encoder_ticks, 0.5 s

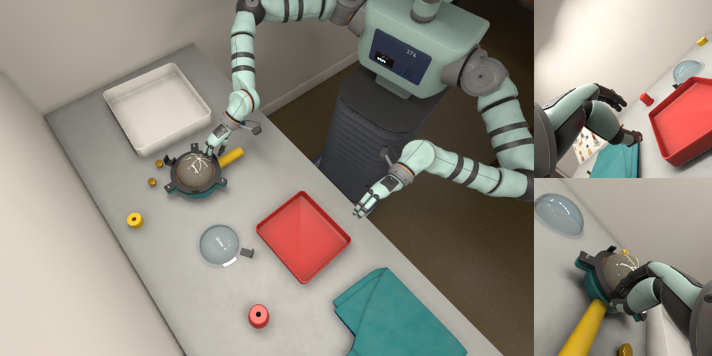R joints 93 62 -95 89 58 -58 101, 674 -260 78, 20 -4 -98, 96 -18 20, 14, tips 13 26 104, 18 53 105, 4 52 105. L joints 50 66 -41 129 35 -79 94, 563 199 168, 55 -5 -83, -83 7 -55, 50, tips 13 -8 104, 18 -70 106, 3 -71 105. Torso joints 196. Base. Camera 999 240 979, -36 -31 -88, -67 75 1
3103,2748,963,3055,2706,1391,3201,14,13,26,104,18,53,105,4,52,105,2622,2799,1585,3512,2442,1149,3115,50,13,-8,104,18,-70,106,3,-71,105,196,0,0,2048

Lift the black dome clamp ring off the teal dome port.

3102,2748,963,3055,2706,1392,3201,4,13,33,105,18,48,105,4,49,105,2622,2799,1586,3512,2442,1149,3115,50,13,-7,105,18,-70,105,3,-71,105,196,0,0,2048
